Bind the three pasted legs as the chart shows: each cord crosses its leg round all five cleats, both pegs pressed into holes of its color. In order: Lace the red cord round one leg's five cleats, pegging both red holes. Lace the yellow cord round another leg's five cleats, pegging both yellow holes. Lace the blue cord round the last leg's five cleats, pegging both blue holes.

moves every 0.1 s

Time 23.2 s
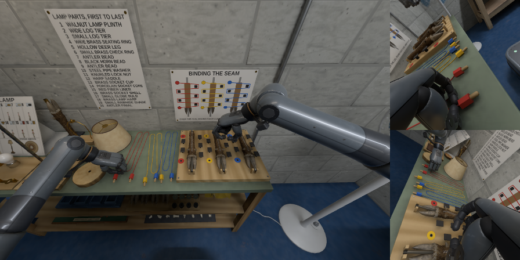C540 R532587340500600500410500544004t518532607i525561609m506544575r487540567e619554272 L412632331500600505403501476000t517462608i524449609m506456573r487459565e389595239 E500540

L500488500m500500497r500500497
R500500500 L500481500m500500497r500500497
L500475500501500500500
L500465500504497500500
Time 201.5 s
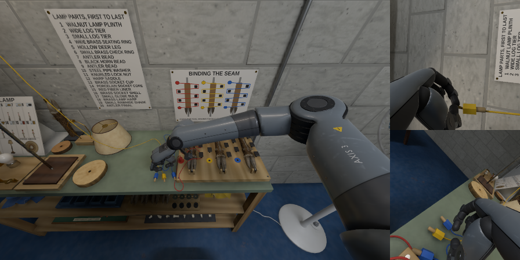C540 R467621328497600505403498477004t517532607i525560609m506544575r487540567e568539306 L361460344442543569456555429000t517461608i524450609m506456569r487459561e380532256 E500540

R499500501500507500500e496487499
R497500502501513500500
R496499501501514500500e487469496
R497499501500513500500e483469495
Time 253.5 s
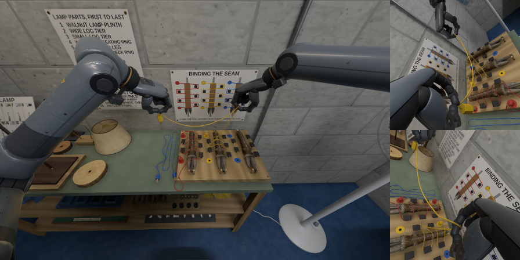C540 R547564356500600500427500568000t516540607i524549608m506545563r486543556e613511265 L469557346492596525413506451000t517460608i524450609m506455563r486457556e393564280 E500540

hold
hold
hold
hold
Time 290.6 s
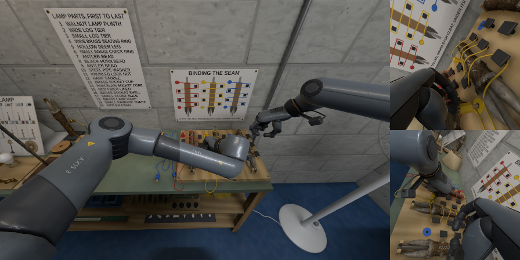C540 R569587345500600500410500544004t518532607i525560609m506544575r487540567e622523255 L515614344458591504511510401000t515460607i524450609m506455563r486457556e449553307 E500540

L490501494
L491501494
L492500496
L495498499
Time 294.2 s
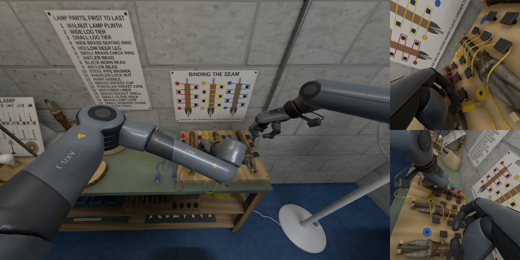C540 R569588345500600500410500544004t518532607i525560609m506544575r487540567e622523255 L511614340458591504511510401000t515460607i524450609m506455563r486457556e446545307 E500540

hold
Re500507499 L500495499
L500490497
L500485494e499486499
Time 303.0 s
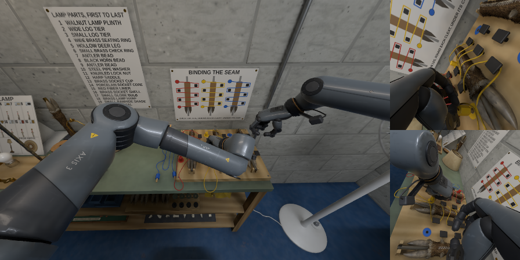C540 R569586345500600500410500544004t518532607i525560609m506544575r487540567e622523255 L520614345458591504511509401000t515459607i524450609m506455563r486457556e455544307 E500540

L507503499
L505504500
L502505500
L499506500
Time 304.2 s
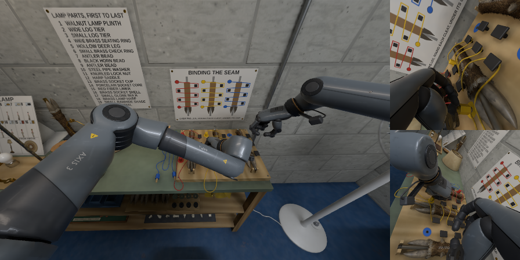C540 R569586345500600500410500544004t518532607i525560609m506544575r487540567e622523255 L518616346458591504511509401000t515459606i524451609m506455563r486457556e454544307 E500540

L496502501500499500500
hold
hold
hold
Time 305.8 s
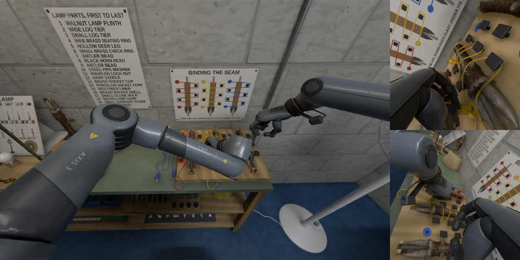C540 R569586345500600500410500544004t518532607i525560609m506544575r487540567e622523255 L518616346458591504512509401000t515459606i524451608m506455563r486457556e454544307 E500540

L498502500
hold
hold
hold
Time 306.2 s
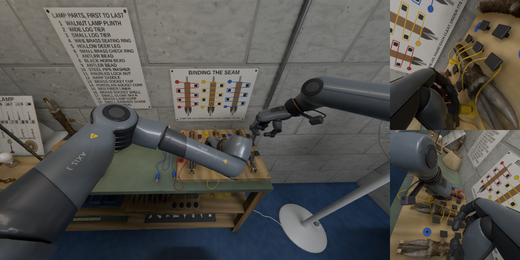C540 R569586345500600500410500544004t518532607i525560609m506544575r487540567e622523255 L518616346458591504512509401000t515459607i524451608m506455563r486457556e454544307 E500540

hold
hold
hold
hold
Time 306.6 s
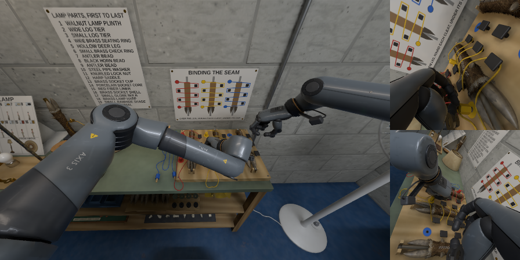C540 R569586345500600500410500544004t518532607i525560609m506544575r487540567e622523255 L518616346458591504512509401000t515459607i524451608m506455563r486457556e454544307 E500540

L497503501
hold
hold
L497502500
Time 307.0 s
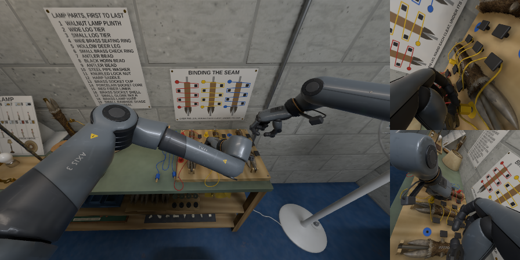C540 R569586345500600500410500544004t518532607i525560609m506544575r487540567e622523255 L518616346458591504512509401000t515459606i524451608m506455563r486457556e454544307 E500540

hold
hold
hold
hold
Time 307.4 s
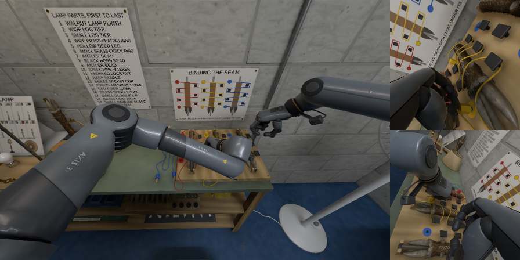C540 R569586345500600500410500544004t518532607i525560609m506544575r487540567e622523255 L518616345458591504512509401000t514459607i524451609m506455563r486457556e454544307 E500540

hold
hold
hold
hold
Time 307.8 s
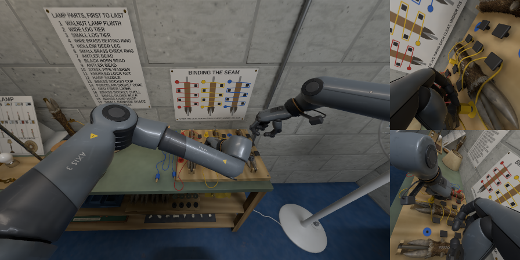C540 R569586345500600500410500544004t518532607i525560609m506544575r487540567e622523255 L518616346458591504512509401000t514459607i524451609m506455563r486457556e454544307 E500540

Lt504494498
hold
hold
hold
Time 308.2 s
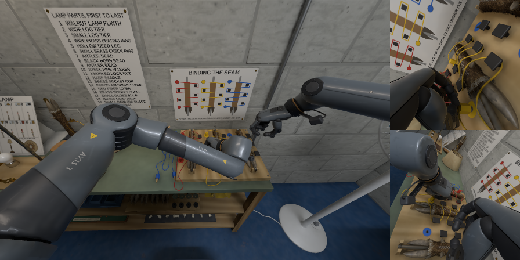C540 R569586345500600500410500544004t518532607i525560609m506544575r487540567e622523255 L518616346458591504512509401000t514459607i524451609m506455563r486457556e454544307 E500540

hold
hold
hold
hold
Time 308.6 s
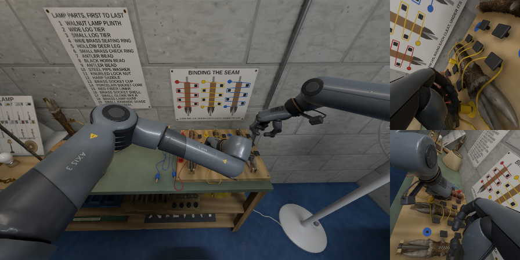C540 R569586345500600500410500544004t518532607i525560609m506544575r487540567e622523255 L518616346458591504512509401000t514459607i524451609m506455563r486457556e454544307 E500540

hold
hold
hold
hold
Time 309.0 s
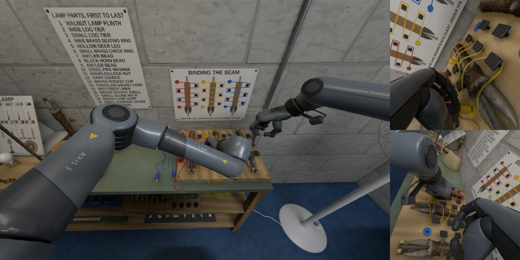C540 R569586345500600500410500544004t518532607i525560609m506544575r487540567e622523255 L518616346458591504512509401000t514459607i524451609m506455563r486457556e454544307 E500540

hold
hold
hold
hold
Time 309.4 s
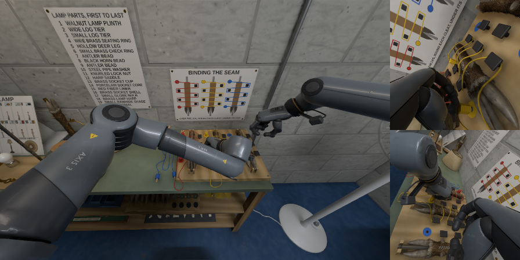C540 R569586345500600500410500544004t518532607i525560609m506544575r487540567e622523255 L518616346458591504512509401000t514459607i524451608m506455563r486457556e454544307 E500540

hold
hold
hold
L497503501
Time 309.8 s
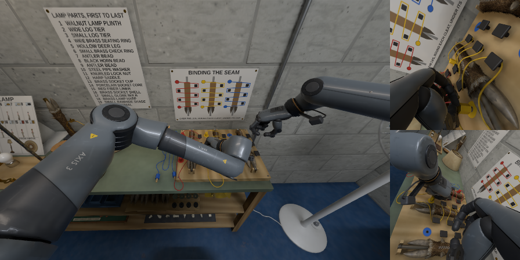C540 R569586345500600500410500544004t518532607i525560609m506544575r487540567e622523255 L518616346458591504512509401000t514459607i524451608m506455563r486457556e454544307 E500540

L496504501
L495507500
L494511500
L494514499
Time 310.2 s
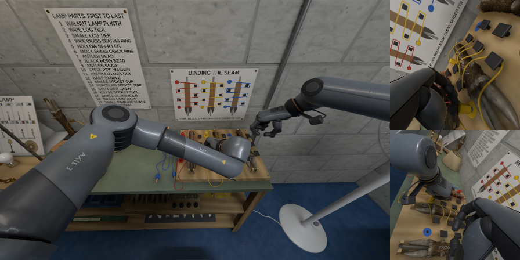C539 R569586345500600501410499544004t518532607i525560609m506544575r487540567e622523255 L517616346459591505512510401000t514459606i524450607m506455563r486457556e454545307 E500540

L493517499
R499501502 L493518499
L493519498
L493519498
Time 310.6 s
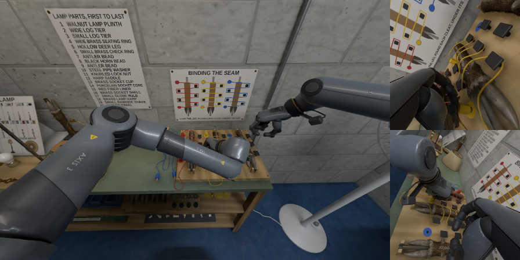C539 R569586345500600501410499544004t518532607i525560609m506544575r487540567e622523256 L517617347459591505512511401000t514459605i524450606m506455563r486457556e453546308 E500540

Li499507499
hold
hold
hold
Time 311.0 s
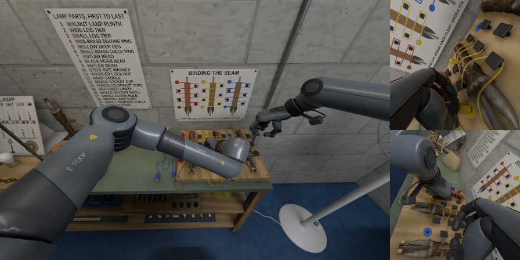C539 R569586345500600501410499544004t518532607i525560609m506544575r487540567e622523256 L517617347460591506512511401000t514459605i524450606m506455563r486457556e453546308 E500540

hold
hold
hold
hold
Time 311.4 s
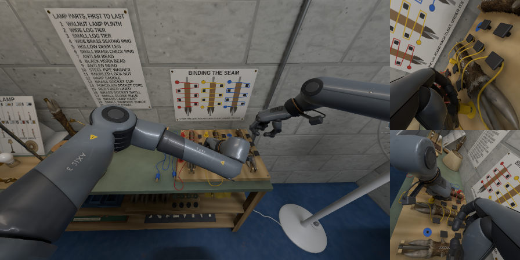C539 R569586345500600501410499544004t518532607i525560609m506544575r487540567e622523256 L517617347460591505512511401000t514459605i524450606m506455563r486457556e453546308 E500540

hold
hold
hold
hold
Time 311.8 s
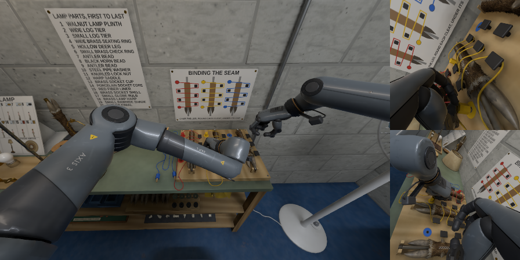C539 R569586345500600501410499544004t518532607i525560609m506544575r487540567e622523256 L517617347460591505512511401000t514459605i524450606m506455563r486457556e453546308 E500540

hold
L492517497
L491515496
hold
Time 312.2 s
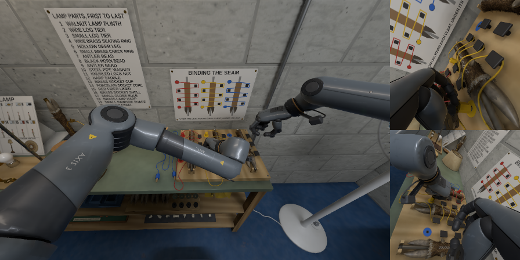C539 R569586345500600501410499544004t518532607i525560609m506544575r487540567e622523256 L516617346459591505512511401000t514459606i524450606m506455563r486457556e452545307 E500540

hold
L493515499
L493515500
L494515501
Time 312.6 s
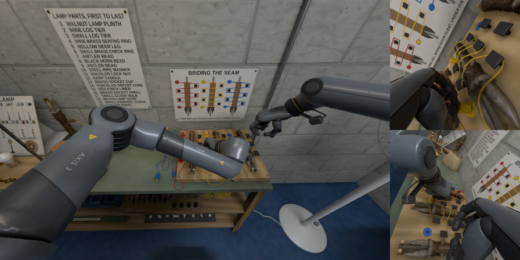C539 R569586345500600501410499544004t518532607i525560609m506544575r487540567e622523256 L516617346459591505512511401000t514460606i524451606m506455563r486457556e453545308 E500540

L495516501
hold
L496515499
L497516498
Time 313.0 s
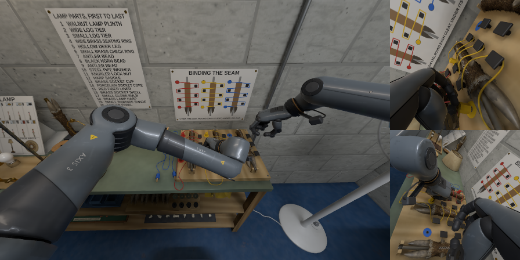C539 R569586345500600501410499544004t518532607i525560609m506544575r487540567e622523256 L517617347459591505512511401000t514460606i524451606m506455563r486457556e453546308 E500540

L497516497
L496515496
L494512497e499500501
R500500501 L494512498
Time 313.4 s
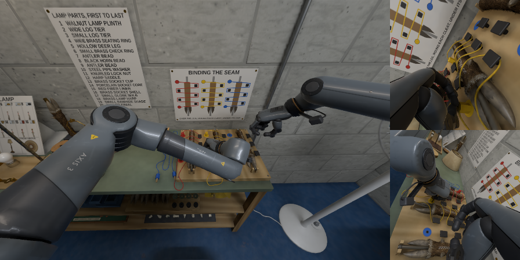C539 R569586345500600500410500544004t518532607i525560609m506544575r487540567e622523255 L517618346459591505512511401000t514460607i524452606m506455563r486457556e453545307 E500540

L494512500
hold
R499501502
L494512499
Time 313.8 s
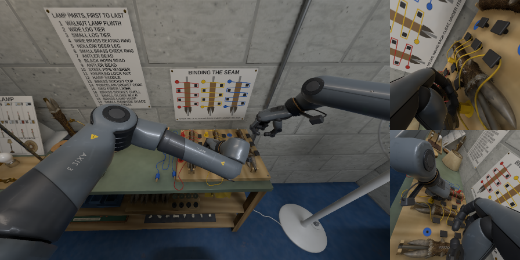C539 R569586345500600501410500544004t518532607i525560609m506544575r487540567e622523255 L517618346459591505512511401000t514460607i524453605m506455563r486457556e454545307 E500540

hold
R499501501
hold
hold
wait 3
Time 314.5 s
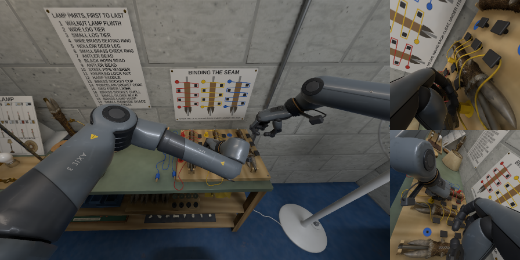C539 R569586345500600500410500544004t518532607i525560609m506544575r487540567e622523255 L517618346459591505512511401000t514458606i524453605m506455563r486457556e454545307 E500540

hold
hold
hold
hold
L493512496
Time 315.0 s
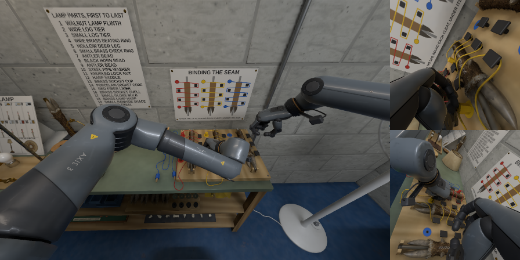C539 R569586345500600500410500544004t518532607i525560609m506544575r487540567e622523255 L517618346459591505512510401000t514457606i524454605m506455563r486457556e453545307 E500540

L491514495
hold
L492514496
L492514498
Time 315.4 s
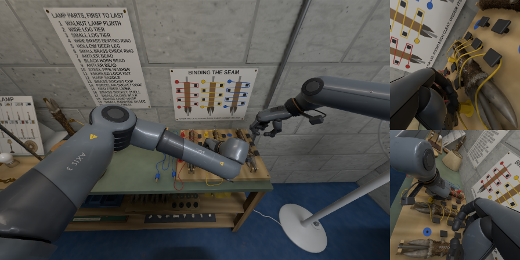C539 R569586345500600500410499544004t518532607i525560609m506544575r487540567e622523255 L516618346459591505512511401000t513457606i524454604m506455563r486457556e453545307 E500540

L492515500
L493515501
L495514501
L497514500
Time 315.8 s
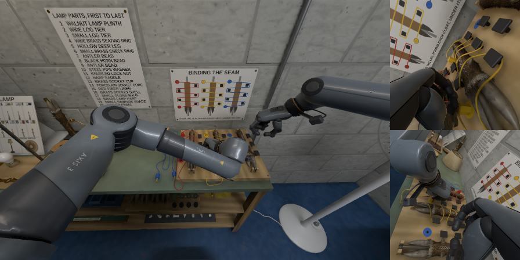C539 R569586345500600501410499544004t518532607i525560609m506544575r487540567e622523256 L516618347459591505512511401000t513457606i524456602m506455563r486457556e453545308 E500540

L499514498
L500513495t505495498
L499513493
L497513492
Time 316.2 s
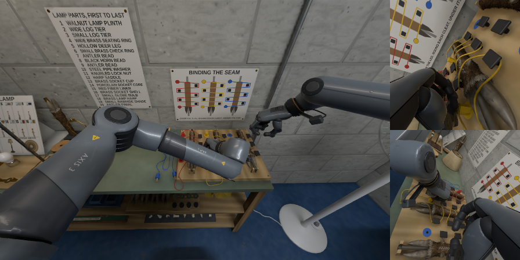C539 R569586345500600500410500544004t518532607i525560609m506544575r487540567e622523255 L517619347459591505513511401000t513457606i524456602m506455563r486457556e454546307 E500540

L495513492t505495498
L494514495
R500500500 L494514497
hold
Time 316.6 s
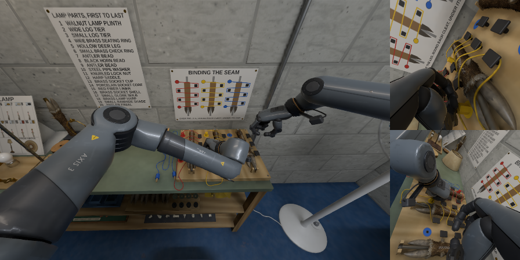C539 R569586345500600501410500544004t518532607i525560609m506544575r487540567e622523255 L517619347459591505513511401000t513457606i524456602m506455563r486457556e454546307 E500540

hold
R499501502
hold
L494513497
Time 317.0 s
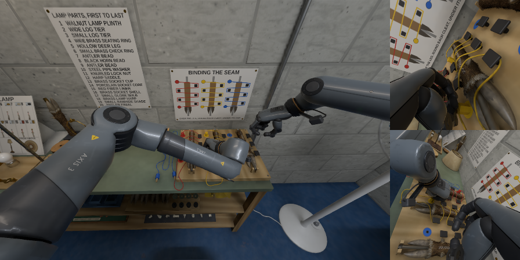C539 R569586345500600500410500544004t518532607i525560609m506544575r487540567e622523255 L517619347459591505513511401000t513457606i524456602m506455563r486457556e454546307 E500540

hold
hold
hold
hold
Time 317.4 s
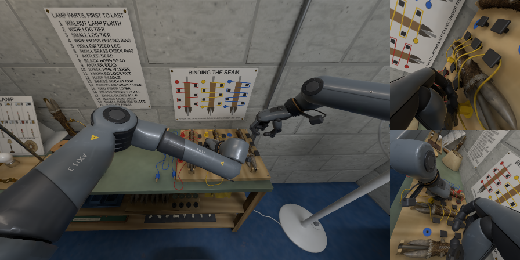C539 R569586345500600500410500544004t518532607i525560609m506544575r487540567e622523255 L516619347459591504513510401000t513457606i524456602m506455563r486457556e453546307 E500540

hold
hold
hold
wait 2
L493514495
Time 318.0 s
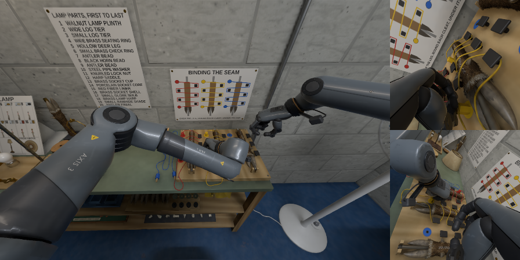C539 R569586345500600500410500544004t518532607i525560609m506544575r487540567e622523255 L516619347459591505513510401000t513457606i524456601m506455563r486457556e453546307 E500540

L492515494
hold
hold
L493515497
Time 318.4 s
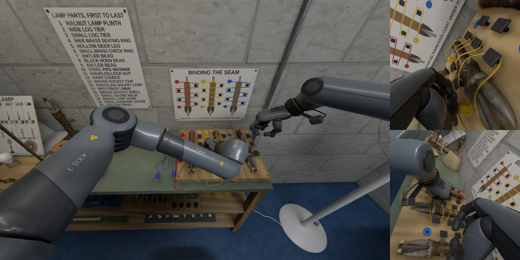C539 R569586345500600500410500544004t518532607i525560609m506544575r487540567e622523255 L516619346459591505513511401000t513457606i524457601m506455563r486457556e453546307 E500540

L493515499
L494515499
L496515499
L498515498
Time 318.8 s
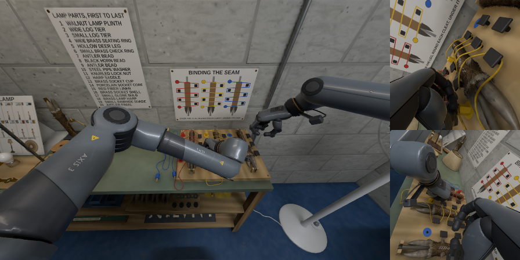C539 R569586345500600501410500544004t518532607i525560609m506544575r487540567e622523255 L516619347459591504513510401000t514456606i524459599m506455563r486457556e453546307 E500540

L499514497t505495499
L500514495
L500515493
R501501501 L498515492i500499505
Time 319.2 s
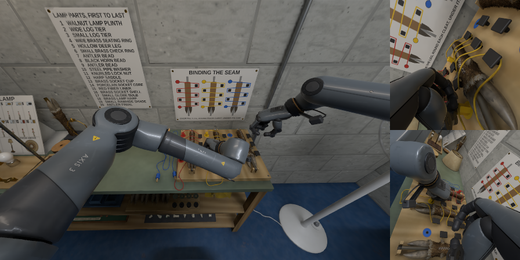C539 R569586345500600501410500544004t518532607i525560609m506544575r487540567e622523255 L517619347459591504513511401000t514455606i524458600m506455563r486457556e454546307 E500540

L496515492i500500505
L495515494
L495515496t505496498
hold
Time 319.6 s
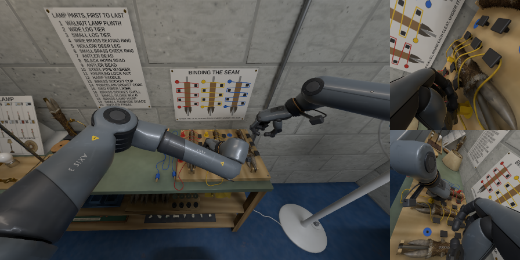C539 R569586345500600500410500544004t518532607i525560609m506544575r487540567e622523255 L517619347459591504513510401000t514454606i524458600m506455563r486457556e454546307 E500540

L496515496
R499501502 L496515496
hold
L496514496i500501503
L497506499t504500500i500496505m500501503r500501502
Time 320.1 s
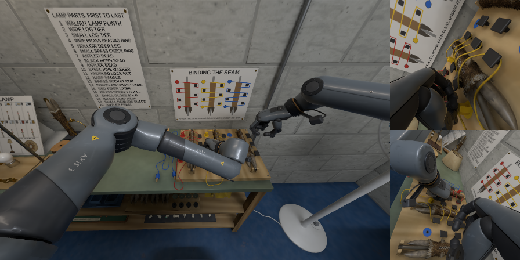C539 R569586345500600501410500544004t518532607i525560609m506544575r487540567e622523255 L516619347459591504513510401000t514454606i524458600m506455563r486457556e453546307 E500540

L499498503t503508501i501488508m500502507r500502506e502493500
L499496503t501513502i501482509m500500507r500502506e501492500
L498496501t502514502i502481509m500501508r500501505e500496500
L499496500t503510501m500500506r500501505e499499500
